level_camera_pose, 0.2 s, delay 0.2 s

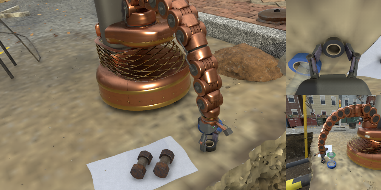R 194 788 868, 0 100 0, -77 0 -64, 71. Camera 802, -6 51 86, 99 12 0
R548697467500600500423500436071

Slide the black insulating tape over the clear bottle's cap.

R548697467500600500423500436050
